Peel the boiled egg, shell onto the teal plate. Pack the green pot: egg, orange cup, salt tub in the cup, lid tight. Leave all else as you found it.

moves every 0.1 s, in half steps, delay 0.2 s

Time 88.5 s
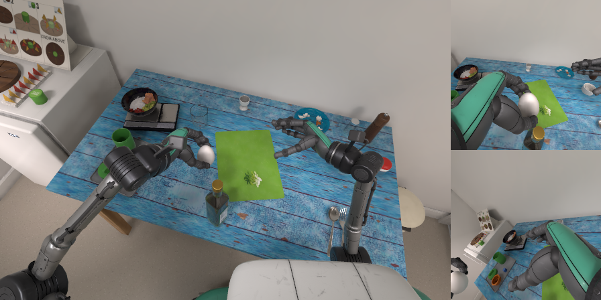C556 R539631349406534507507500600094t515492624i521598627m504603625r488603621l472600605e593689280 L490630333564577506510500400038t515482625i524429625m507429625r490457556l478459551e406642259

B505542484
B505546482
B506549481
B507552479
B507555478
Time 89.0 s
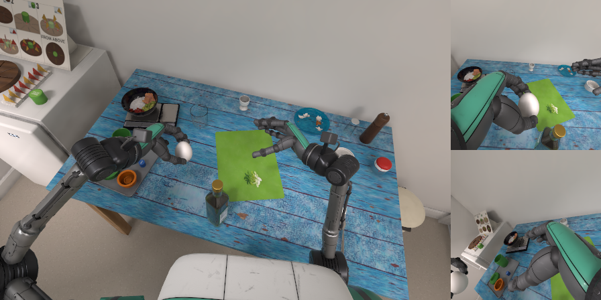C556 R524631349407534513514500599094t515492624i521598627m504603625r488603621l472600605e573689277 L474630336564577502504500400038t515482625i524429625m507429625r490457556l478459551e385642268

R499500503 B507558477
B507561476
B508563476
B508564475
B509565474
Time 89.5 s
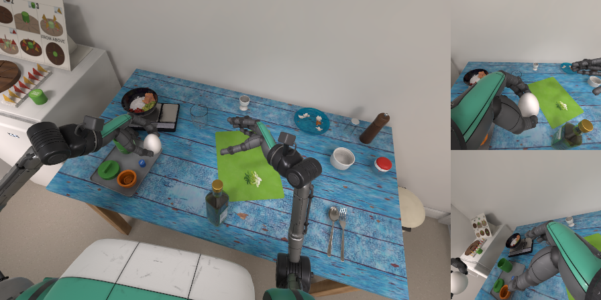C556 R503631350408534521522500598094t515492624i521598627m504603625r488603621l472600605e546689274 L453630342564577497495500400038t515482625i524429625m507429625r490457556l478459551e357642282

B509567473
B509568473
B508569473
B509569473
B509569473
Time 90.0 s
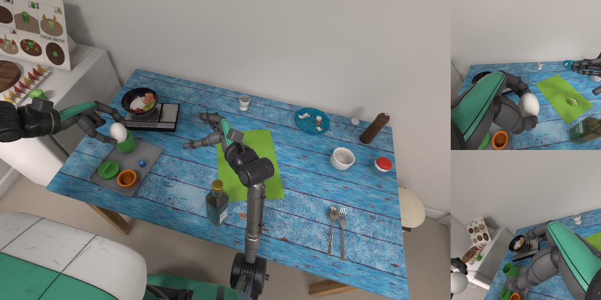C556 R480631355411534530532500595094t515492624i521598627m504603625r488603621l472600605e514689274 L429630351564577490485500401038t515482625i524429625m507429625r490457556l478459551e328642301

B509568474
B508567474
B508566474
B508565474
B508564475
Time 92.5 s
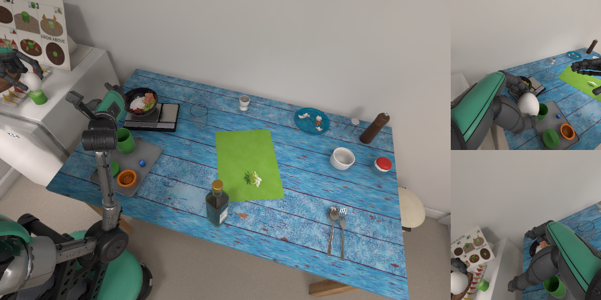C556 R409631382424535556559500580094t515492624i521598627m504603625r488603621l472600605e420689294 L360630394558576471455500411038t515482625i524429625m507429625r490457556l478459551e251642375

hold
hold
hold
R506546506500496500500 L497542502
R511594515500494500500e495530431 L492584502
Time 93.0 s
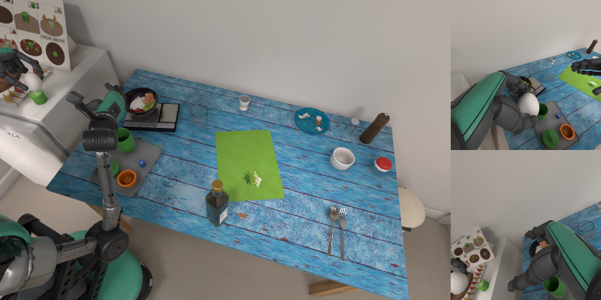C556 R409631382424535556559500580094t515492624i521598627m504603625r488603621l472600605e420689294 L360630394558577471455500411038t515482625i524429625m507429625r490457556l478459551e250642375

R510614517500494500500e495530422 L489602504
R512610516500492500500 L490600503
R512612516501492502500 L490602503
R512612516501494502500 L490602503
R512612516500494500500 L490600503
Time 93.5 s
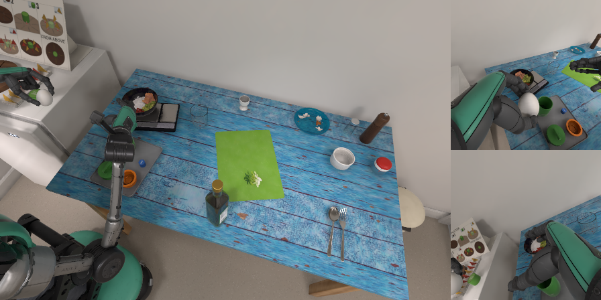C556 R412655386421535551554500584094t515492624i521598627m504603625r488603621l472600605e416696278 L358653395558576471455500411038t515482625i524429625m507429625r490457556l478459551e239645365

R512610516500494500500 L489600504
R512610516500494500500 L489600504
R512610516499492498500 L491600505
R512612516499492498500 L491600505
R512602516500494500500 L490594503
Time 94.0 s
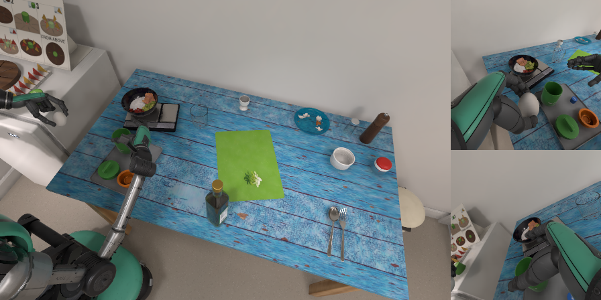C556 R415686391417534545548500588094t515492624i521598627m504603625r488603621l472600605e412699273 L355680396558576471455500411038t515482625i524429625m507429625r490457556l478459551e235647360

R508564509 L492558502
L498518501501500502500
R500500500 L499500498
hold
R494502501 L500498500t503486497i499508498m499505498
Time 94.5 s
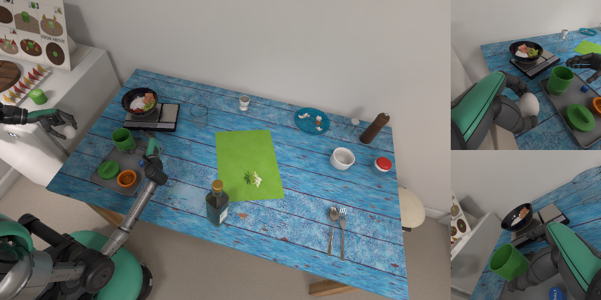C556 R417703393416534542544500590094t515492624i521598627m504603625r488603621l472600605e411699275 L353696397557577471455500411038t515482625i524429625m507429625r490457556l478459551e235651358

R467516514e505500497
R439534526e500500500
R435536528e493500504
R444528523e499498505 Lt501486498m500505499
R459520517e501500506
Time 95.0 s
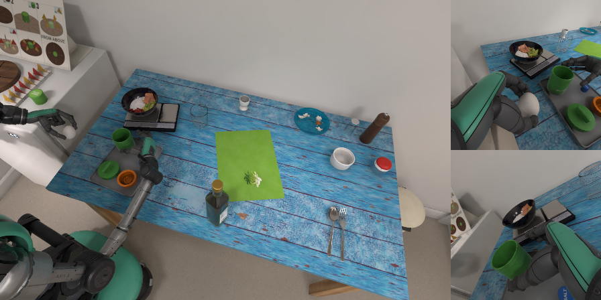C556 R408708397416534542544500590094t515492624i521598627m504603625r488603621l472600605e411699275 L353696397557577471455500411038t516482624i524429625m506429625r490457556l478459551e235650358

R472510511
R483504507
R495500503499500498500
hold
Lt500486498
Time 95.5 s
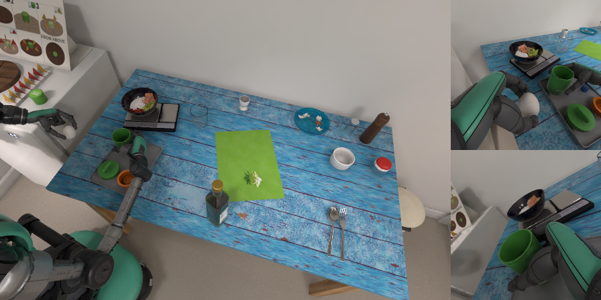C556 R400712401416534542544500590094t515492624i521598627m504603625r488603621l472600605e410699277 L353696397557577471455500411038t516482624i524429625m506429625r490457556l478459551e235651359

Rt500505501i500504499m500498500r500497500l500497501
Rt500507501i500502499m500495500r500495500l500495502
Ri500501499r500494500l500495502
Rt500504500i500498499m500495500r500494500l500494502
Rt500503500i500497500m500495500r500494500l499494501
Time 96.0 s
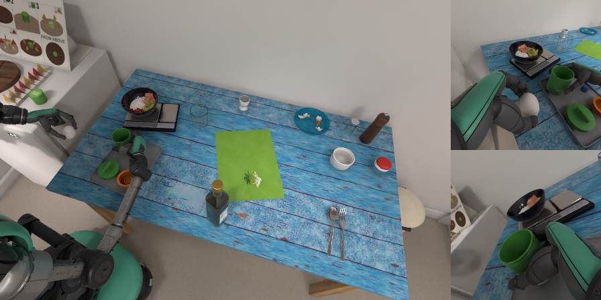C556 R400712401416534542544500590088t515497625i521599626m504599625r488599621l473593608e410699277 L353696397557577471455500411038t515482624i524429625m506429625r490457556l478459551e235651359

Rt500503500i500496500m500495500r500494500l499496500
Rt500503500i500495500m500495500r500494500l499500499
Rt500503500m500495500r500494500l499504499
Rt499503500i500496500m500495500r500495500l499508498
Rt499503500i500496500m500495500r500495500
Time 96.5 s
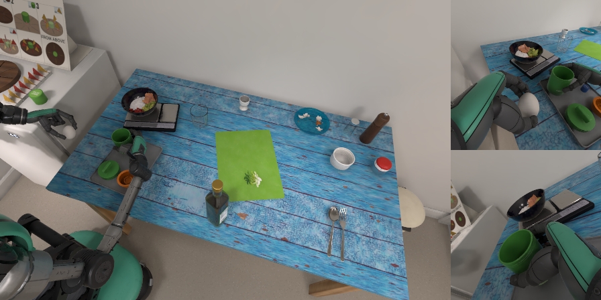C556 R400712401416535542544500590076t516502625i521593626m504592625r488589621l473583611e410699277 L353696397557577471455500411038t515482624i524429625m506429625r490457556l478459551e235651359

Rt500498500i500496500m500495500r499500500
Ri500496500m499495500
Ri500496500m499499500r500501500
Rt500499500i500496500m500501500
Rt500499500i500496500
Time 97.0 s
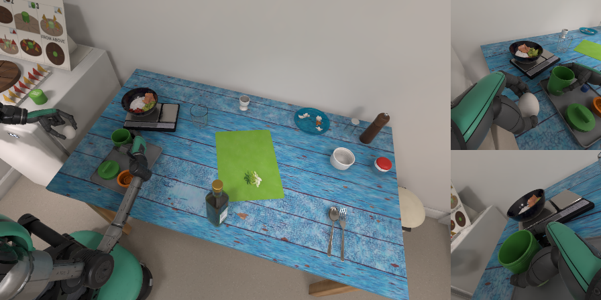C556 R400712401416534542544500590071t515500625i521587626m504585626r487587621l472591609e410699277 L353696397557577471455500411038t515482624i524429625m506429625r490457556l478459551e235651359

Ri500496500
Ri501500500m500499500
Rt500509501i500497500m500497500r500499500
Rt500518500i500493499m500495499r500497500l500499500
Rt501523500i500489499m500494499
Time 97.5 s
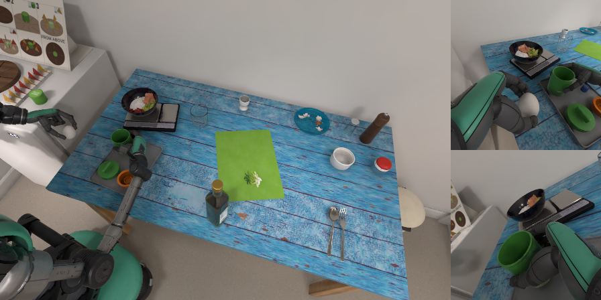C556 R400712401416534542544500590070t515500625i521584626m504585626r488587621l472591609e410699277 L353696397557577471455500411038t515482624i524429625m506429625r490457556l478459551e235651359

R500496500t501520500i500488499r500497500l500499500
R500484500t500520499i500486499m500491499r500497500l500498501
R500466500
R500450500499500498500m500492499r500497500
R500446500495500491500r500497500l500501500 L505498501
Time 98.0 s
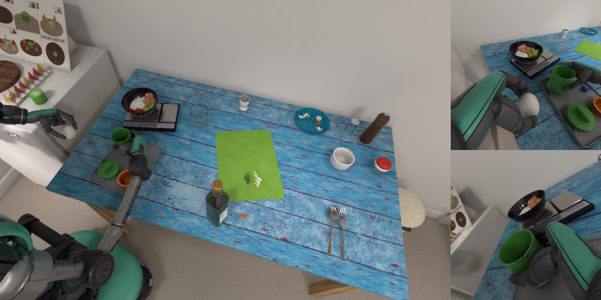C556 R400708401416534542544500590065t515503625i521583625m504584625r487585621l472588610e411699277 L353696397557577471455500411038t515482624i524429625m506429625r490457556l478459551e235651359

R500460500487498473500 L543494515498500497500e533536520
R498478501480498456500 L580490528496500493500
R501490502475498448500 L599488535496500493500
R501496502474498446500 L602488536497498495500
R499500503475498445500 L601486534499498494500
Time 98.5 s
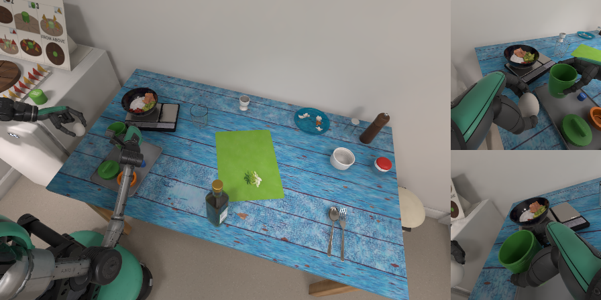C556 R400701401430562534544500590065t515503625i521583625m504584625r487585622l472588610e418695280 L368695401560574469455499411038t515482624i524429625m506429625r490457556l478459551e247662365

R497502502476498447500 L592486532498498492500
R499502503476500447500 L558492520
R499504503476500449500 Lt500486498
R498502501484500468500
hold
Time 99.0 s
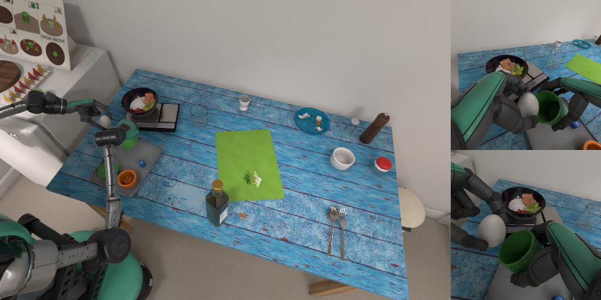C556 R402703401469594515545500589065t515503625i521583625m504584625r487585622l472588610e422689293 L387692407563571468455499411038t515482624i524429625m506429625r490457556l478459551e266670371

hold
hold
L517510490
L531522482500502500500
L533524481
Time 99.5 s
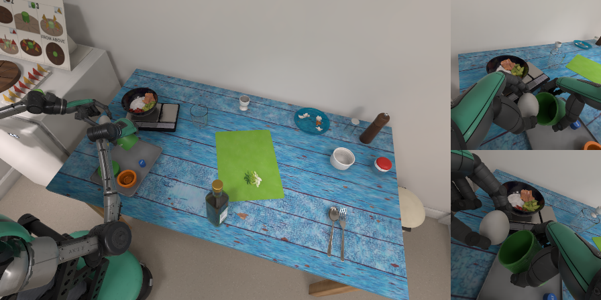C556 R402703401474596513545500589065t515503625i521583625m504584625r487585622l472588610e422688294 L388693407563571469456500410038t514482624i524429625m506429625r490457556l478459551e267671370

L523518487
L512508493
Lt502486498
hold
hold
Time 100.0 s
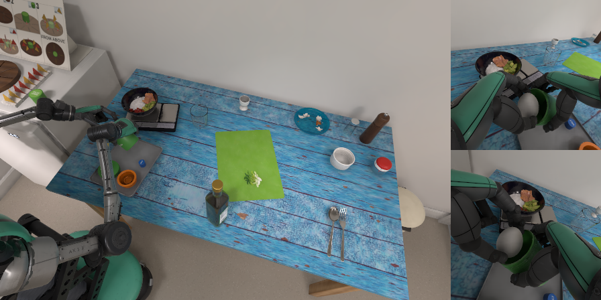C556 R402703401474596513545500590065t515503625i521583625m504584625r487585622l472588610e422688294 L393697403563571468455500411038t514482624i524429625m506429625r490457556l478459551e271674370

hold
hold
L497500499
hold
L498498501
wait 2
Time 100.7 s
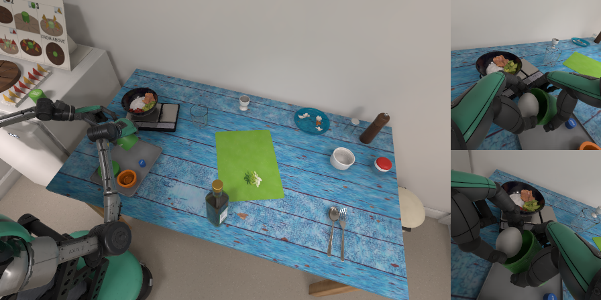C556 R402703401474596513545500590065t515503625i521583625m504584625r487585622l472588610e422688294 L393697404563571468455500411038t514482624i524429625m506429625r490457556l478459551e271674370

Lt502489498i499506499m500504499
Lt501496500i500502500m500501500
Lt500501500i500499500m500499500
Li500499500m500499500
Lt500502500i500498500m500498500
Lt500502500i500498500m500498500
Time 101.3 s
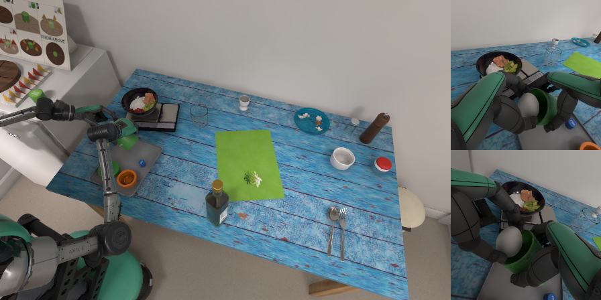C556 R402703401474596513545500590065t515503625i521583625m504584625r487585622l472588610e422688294 L393697404563571468455500411040t514484625i524428625m506428626r490457556l478459551e271674370

Lt500505500i500493500m500492500r500501502l500501502
Lt500509500i500488500m500487500r500502506l500502505
Lt501513499i500484500m500484499r500501504
Lt501516499i500483500m500483499r500503504
Lt500514500m500485500r500502504l501500502
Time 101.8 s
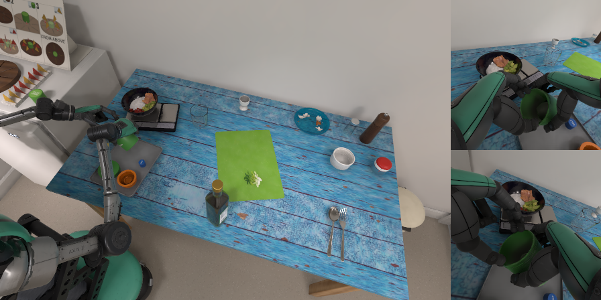C556 R402703401474596513545500590065t515503625i521583625m504584625r487585622l472588610e422688294 L393697404563571468455500411058t514491625i524418625m506417626r490458560l478460554e271674370

Li500491500
Lt500503500l500500502
Lr500500502l500500502
hold
Lr500499501l500500502
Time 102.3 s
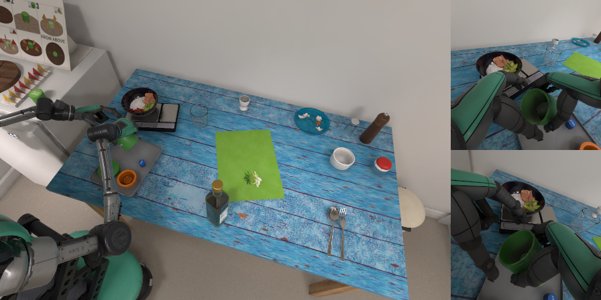C556 R402703401473596513545500590065t515503625i521583625m504584625r487585622l472588610e422688294 L393697404563571468455500411092t515507624i524400625m506399626r490461565l478461558e271674370

Lr500499501
hold
L497496502l501500500
L483476507
L469456513
L462446517e466464513
L462448517e468466512
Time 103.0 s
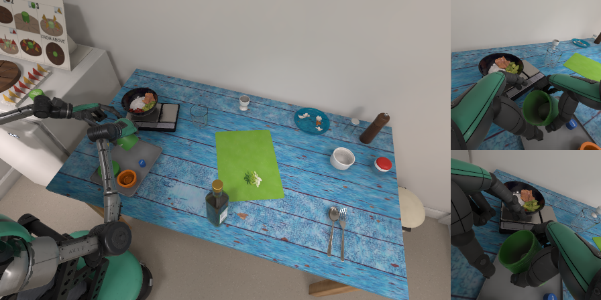C556 R402703401473596513545500590065t515503625i521583625m504584625r487585622l472588610e422688294 L389692406563571468455500411092t515507624i524400625m506399626r490460566l479461560e268671370

L476468511
L492488502
hold
hold
R524478474507504508500
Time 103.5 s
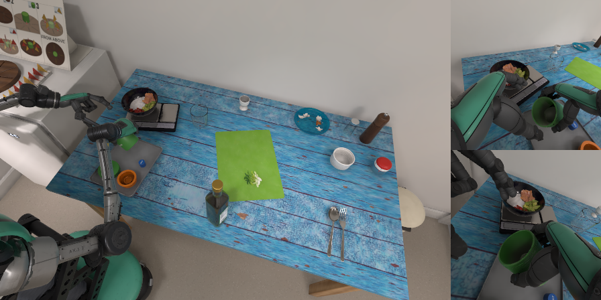C556 R402703401473596513545500590065t515503625i521583625m504584625r487585622l472588610e422688294 L384685408563571468455500411092t515507624i524400625m506399626r490460566l479461559e263667372

R552460449514510517500i498487499m501493499r501497500 L504502495503502501500
R563466441517514522500 L524512465510510510500
R562482444518514524500 L544522436519518521500
R562494444520516527500 L554526425522520526500
R562500444522518531500 L556526424522520526500
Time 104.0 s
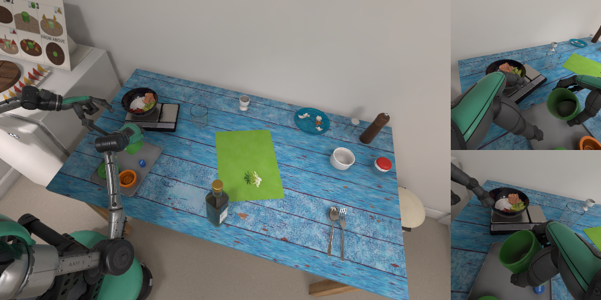C556 R413697390462588527553496585065t515503625i520583625m504584625r488585622l472588610e427691278 L388688401555578469448503414092t515507624i524400625m506399626r490460566l479461559e268668373

R565502437525518532500 L553528423523520528500
R570502432525518532500 L552528422523522528500
R569504435525520532500 L554526421524522525500e577498509
R563506441524520530500 L554528421524520525500
R559510445520518527500e465498435 L555530422522520526500
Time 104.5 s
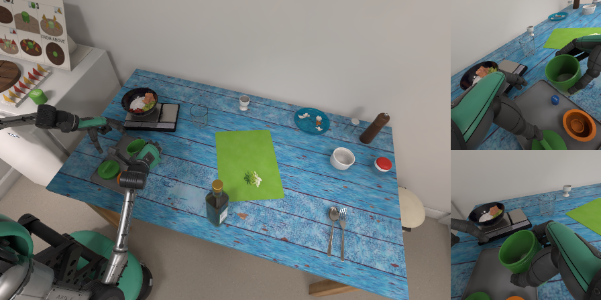C556 R430696374446565554567495574065t515503625i520583625m504584625r488585622l472588610e423693250 L402697380528594480431505427092t515507624i524400625m506399626r490460566l479461559e287670376

R557518446518514524500e469496446 L554530421522522526500
R559534445517514522500 L554530421522522526500
R557546446516514521500 L549526425521520525500
R536534466510508513500 L530516453513512515500
hold
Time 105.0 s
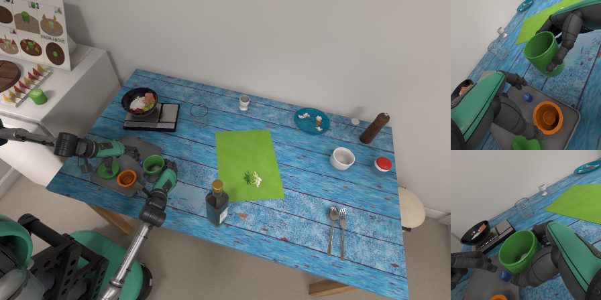C556 R446703360443541571578499563065t515503625i520583625m504584625r488585622l472588610e415691235 L415705360502600498418501443092t515507624i524400625m506399626r490460566l479461559e312669373

hold
R497498502
hold
L497498499
L480496505
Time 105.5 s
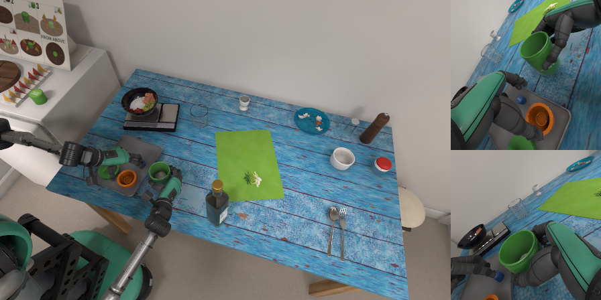C556 R447704358443539572578499562065t515503625i520583625m504584625r488585622l472588610e414691235 L416706358500600500417500445092t515507624i524400625m506399626r490460566l479461559e314668372

L462494510
L470496508
hold
L500500500
hold
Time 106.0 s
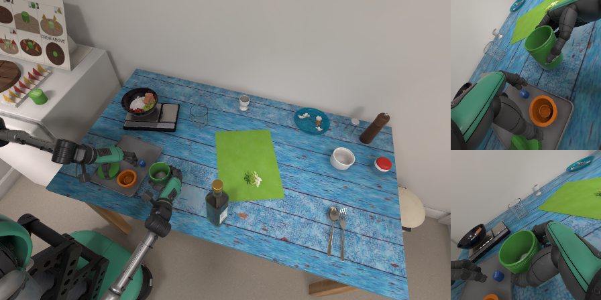C556 R447704358443539572578499562065t515503625i520583625m504584625r488585622l472588610e414691235 L410705360500600500417500445092t515507624i524400625m506399626r490460566l479461559e309669374

L500504500
L500528500e497504499
L499554498
L500558500
L500548500
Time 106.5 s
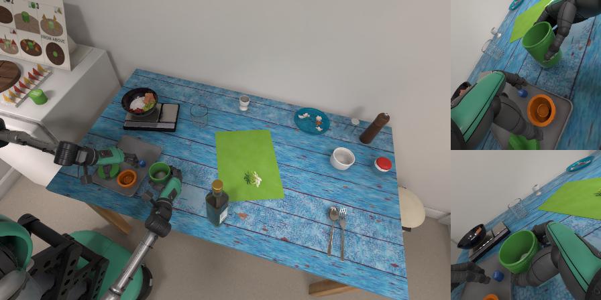C556 R447704358443539572578499562065t515503625i520583625m504584625r488585622l472588610e414691235 L410711360500600500417500444092t515507624i524400625m506399626r490460566l479461559e308670373

Ri501487499m500493499 L500534500
L498524501
L499512498
L499504498
hold
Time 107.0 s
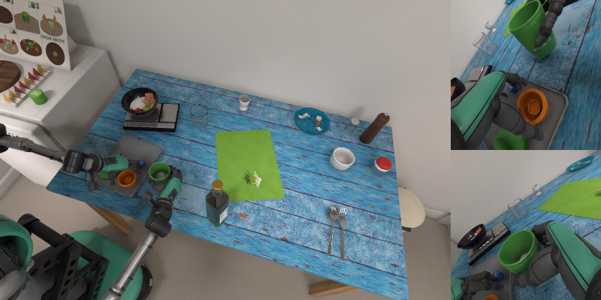C556 R447704358443539572578499562065t515503625i521583625m504584625r488585622l472588610e414691234 L410720360500600500417500445092t515507624i524400625m506399626r490460566l479461559e307673371

hold
Lt500495500i500505500m500504500
hold
Lt500495500i500504500m500504500
Lt500495500i500504500m500504500
Lt500495500i500504500m500504500
Lt500495500i500504500m500505500
Lt500495500i500504500m500505500
L500500500t500495500i500505500m500505500
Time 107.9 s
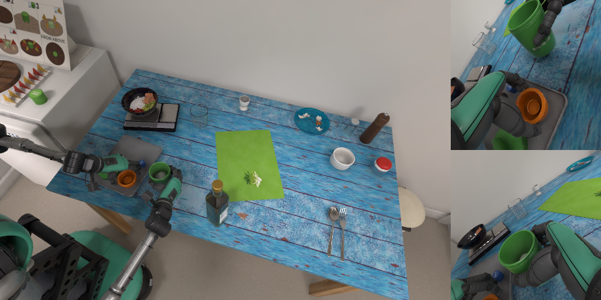C556 R447704358443539572578499562065t515503625i521583625m504584625r488585622l472588610e414691235 L410720359500600500417500445074t515497624i524409626m506407626r490460566l479461559e307673371

Lt500499500i499500500m500505500
Li499500500m501500500
Lt500494500i500502500m500501499r500500499l500500499
Lt500489500i500505500m500503499r500500497l500500497
R498498501t502521500r499497499 L500490500t500490500
R499498503500500496500 L500474500i499505500m500505500r500500497l501500497
L506456499t501491500r500500497
R500498500501500497500 L515440498m500505500l501499498e524474509
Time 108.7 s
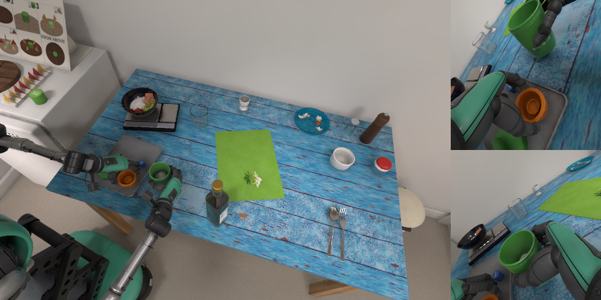C556 R447704359443539572578499562065t516503625i521583625m504584625r487585621l472588610e414691235 L410718360500600500417500444068t515494624i524411625m506411625r490460563l479461557e307673371

L529428497500494500500i500505500r500500497l500500498e541468507
L544422496500486500500
Rt500521499 L554420494501484502500r500500497l500500498
L559418494500484500500
L565426493500484500500e579446485
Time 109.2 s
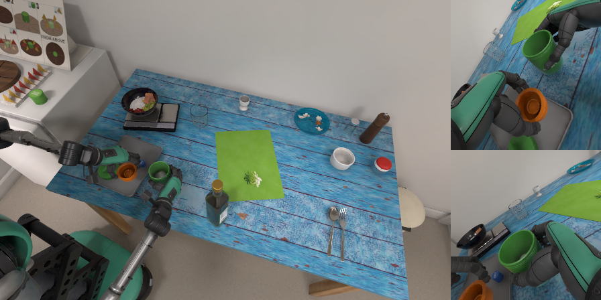C556 R447704359444540572578498562065t516503625i521583625m504584625r487585621l472588610e414691235 L418701359500600500421500439067t515494624i524412625m506412625r491460559l479460554e320665371

L574440492500484500500r499499499l500499499e582420485
L581460493500484500500e578412478
L581480493502486499500e572424465
L569498492502490499500r500499499l500499499e558444460
L551506496501492497500e541460467
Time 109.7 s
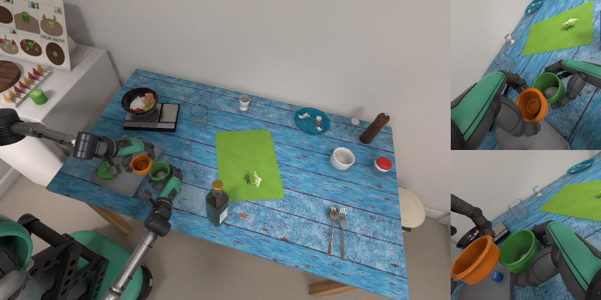C556 R447704359444540572578498562065t516503624i521583625m504584625r487585621l472588610e414691235 L437686357499600500430499428067t515494624i524412625m506412625r490459557l479459552e341646364

Rt499521500r501497500 L530506499e523476480
Lr500498499
hold
hold
hold
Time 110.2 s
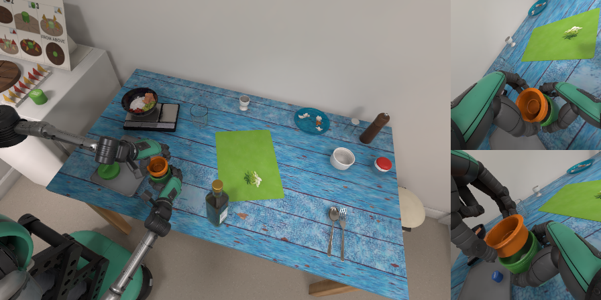C556 R447704359444540572578498562065t515503625i521583626m504584625r488585621l472588610e414691235 L447686356500600500434500425067t515494624i524412625m506412625r490457556l478458551e347640359

L498506501501500497500
L496514500503500494500
L497518499
L499518498
L500518500
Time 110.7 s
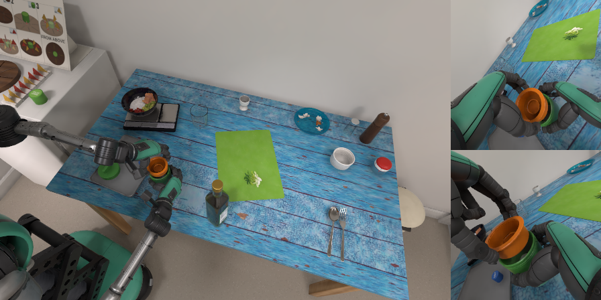C556 R447704359444540572578498562065t515503625i521583626m504584625r488585621l472588610e414691235 L447688356503600502434503425067t515494624i524412625m506412625r490457556l478458551e346642361

L500518500
L500518500
L500516500
L500510500
Rt502521499
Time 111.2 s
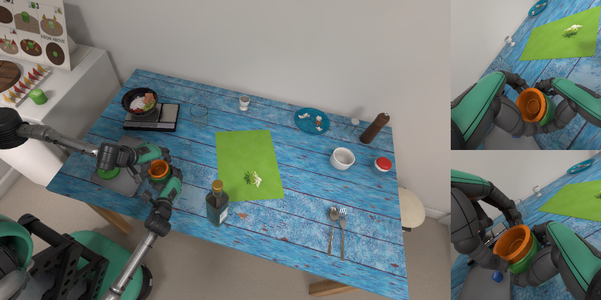C556 R447704359444540572578498562065t515503625i521583626m504584625r488585621l472588610e414691235 L447694356503600502434503425067t515494624i524412625m506412625r490457556l478458551e346645360

hold
hold
L499500498t500495500i499502500m500502500
L500502500t500501500i500500501m500501500
L500504500i500499500m500499500
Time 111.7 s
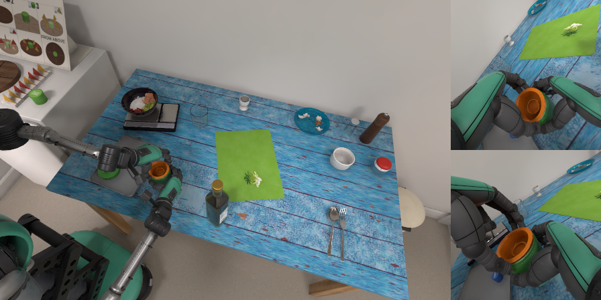C556 R447704359444540572578498562065t516503624i521583626m504584625r488585621l472588610e414691235 L447694356503600502434503425067t515494624i524412625m506412625r490457556l478458551e346645360

L500504500t500501500i500499500m500498500
Lt500502500i500498500m500497500
Lt500503500i500497500m500497500
L499490498t500508500i500493500m500493500r500502504l500501503
L497480499r500501503
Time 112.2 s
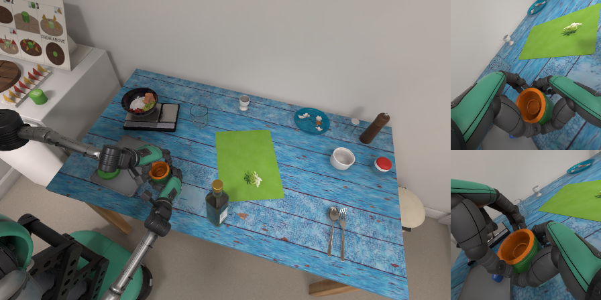C556 R447704359444540572578498562065t516503624i521583626m504584625r488585621l472588610e414691235 L447695356503600502434503425073t515497624i524409626m506409625r490457556l478458551e346645360

L498472501t500504500r500502507l501502506
L498468501
Rt500521500i499487499 L499466498r500500504l500500503e500478504
L497468499r500500502l500500502e501472506
L498478501r500500502e500480504
